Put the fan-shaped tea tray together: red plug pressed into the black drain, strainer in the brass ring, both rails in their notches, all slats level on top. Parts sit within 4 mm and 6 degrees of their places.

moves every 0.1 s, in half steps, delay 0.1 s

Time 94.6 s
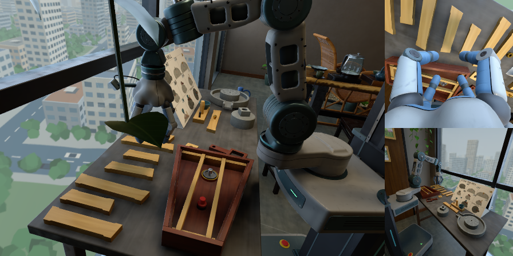C528 R475587402501600500570500571069t500456658i544500657m500544657r456500658e542501394

R463558565502532501500
R480574531501516503500
R493578508
R501568498
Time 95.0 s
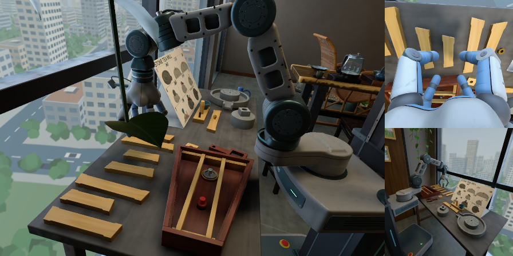C528 R469599414501600500583500556069t500456658i544500657m500544657r456500658e532507399

R501552496
R501532498500500500500
R501516498
hold
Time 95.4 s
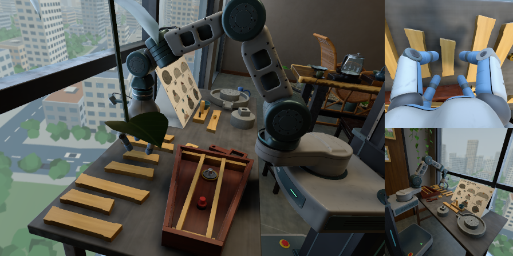C528 R469609414501600500583500556069t500456658i544500657m500544657r456500658e530508400

hold
hold
hold
hold
R499512497
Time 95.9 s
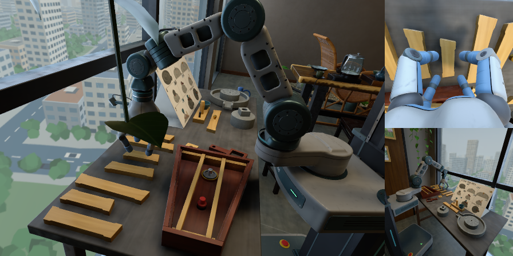C528 R469609414500600500583500556069t500456658i544500657m500544657r456500658e530508400

R499524497
R499534497
R500536500
R500530500
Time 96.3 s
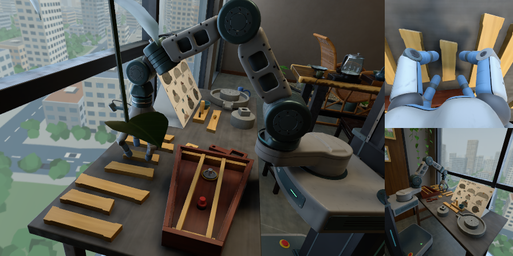C528 R469616413501600500583500556069t500456658i544500657m500544657r456500658e527511400

R500520500
R500510500
hold
R500500500
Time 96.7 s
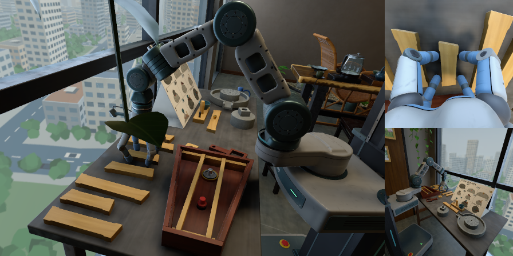C528 R469619413501600500583500556069t500456658i544500657m500544657r456500658e526512400

Rt500505500i495500500m500496500r505500500
hold
Rt500505500i495500500m500496500r505500500
Rt500505500i495500500m500496500r505500500
Rt500501500i501500500m500496500r506500500
Rt500502499i497500499m500498499r503500499
Rt500505498i492500498m500493498r507500498
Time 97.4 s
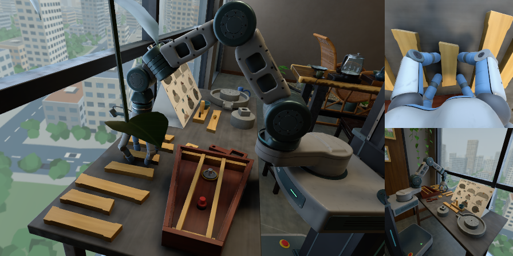C528 R469619413500600500583500556060t500461658i541500658m500540658r462500658e526512400

Rt500509497i486500496m500488497r511500496
Ri486500496m500487497r512500496
Rm500488497
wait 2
R500482500
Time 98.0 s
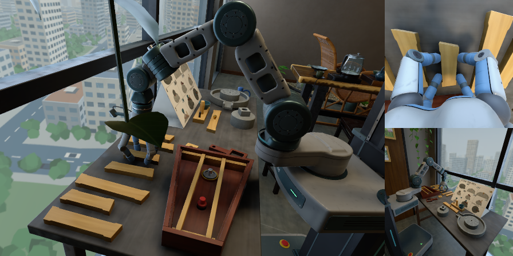C528 R469619413500600500583500556057t500463657i539500657m500539657r463500657e526512400

R500462500500498500500
R504432495500492500500
R509412486500482500500
R522412463500456500500
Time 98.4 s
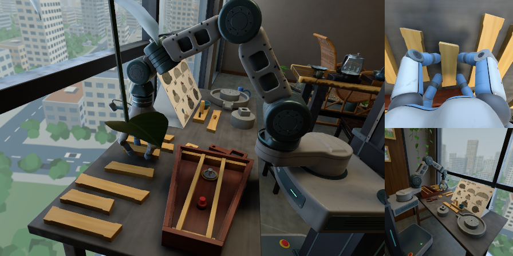C528 R469608413500600500581500559057t500463657i539500657m500539657r463500657e532507398

R536428441500430500500
R547458423500408500500
R552484415501396498500
R554498411501392498500
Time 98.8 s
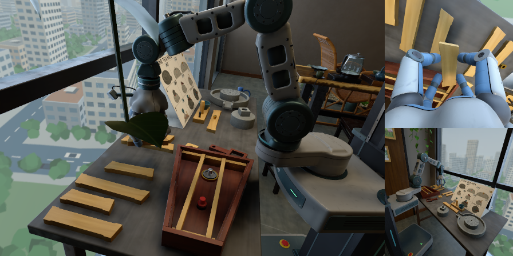C528 R477596400499600500538500593057t500463657i539500657m500539657r463500657e544500391

R554502409501390498500
R556500412499390497500e543488486
R554500411499390497500
R553500413498392499500
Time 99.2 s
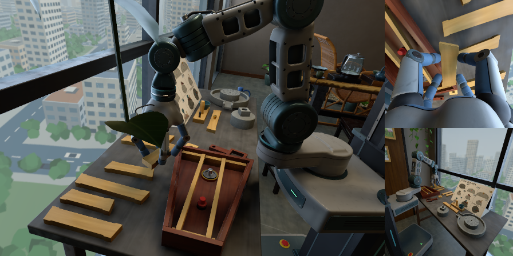C528 R489596380500600501459499591057t500463657i539500657m500539657r463500657e554498387

R554500409498392499500
R554500409501390498500
R554500411501390498500
R553500413498392499500
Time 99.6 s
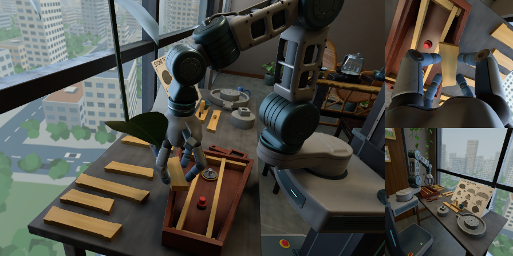C528 R501596361500600501405499533057t500463657i539500657m500539657r463500657e561497384

R552502417498398499500
R542512432500418500500m501489496
R530522451501440498500m501489496
R516526474499466497500m501489496
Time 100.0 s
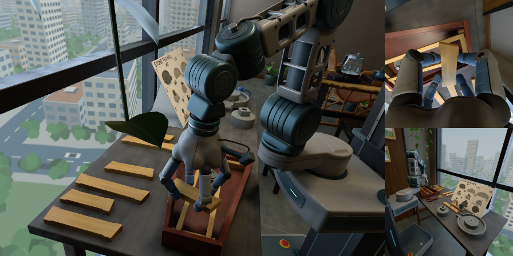C528 R511598345499600501406500466057t500463657i539500657m500539657r463500657e562497381

R506524489498488499500m501489496
R501516498m501489497
R500508500500500500500m501489497
Rm502489497
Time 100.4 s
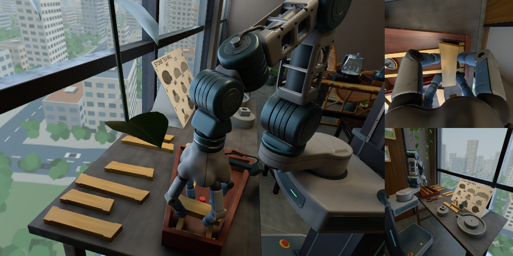C528 R512602343500600500410500457057t500463657i539500657m500539657r463500657e560497379

Rm502489497
R499500502m502489497
Rm502489497
Rm502489497
Rm502489497
Rt500507498m502489497
Rm502489497
Rm502489497
R501502498m502489497
R499508497m502489497
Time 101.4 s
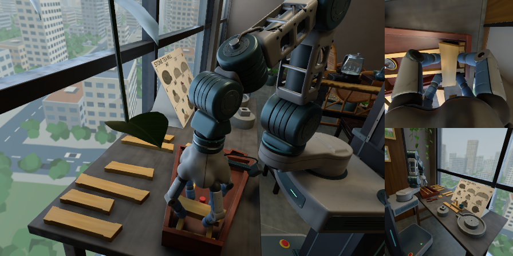C528 R512602343500600500410500457057t500463657i539500657m500539657r463500657e560497379

R501514498m502489497
R500518500m502489497
R500520500m502489497
R500518500m502489497
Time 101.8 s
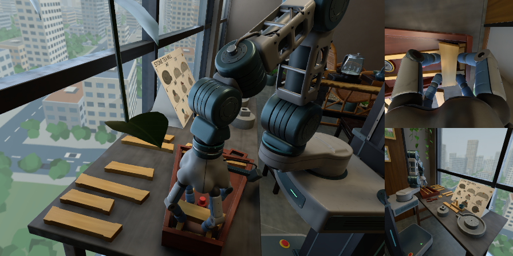C528 R512606343500600500410500457057t500463657i539500657m500539657r463500657e558498377

R500514500m502489497
R500510500t500505499i490500497m502492498r508500497
Rt500502499i497500499m501497499r503500499
Rt500499500i501500500m500501500r499500500
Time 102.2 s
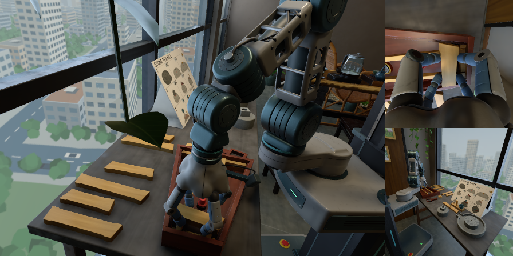C528 R512608343500600500410500457059t500462657i539500657m500539657r462500657e557498376

Rt500497500i503500500m500503500r497500500
Rt500497500i503500500m500503500r497500500
hold
R500500500497500501500
R501494503485500505500t500499500r498500500
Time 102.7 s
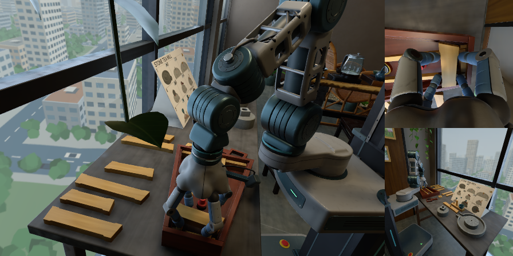C528 R512608343500600500410500457064t500459657i542500657m500542657r459500657e557498377

R502490505473500509500t500499500
R502488507465500513500
R501492504465498513500t500499500
R499496491476494506500
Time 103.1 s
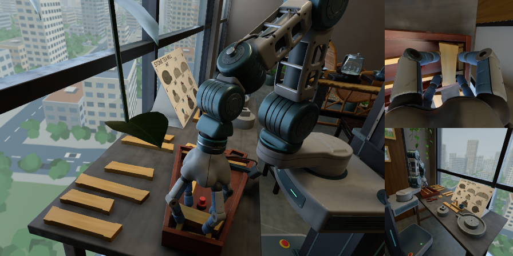C528 R512607343491597478411483458065t500458657i542500657m500542657r457500657e563496387

R496500482491490501500
R494502475498488499500m500501500
R496500477500486500500
R497500484
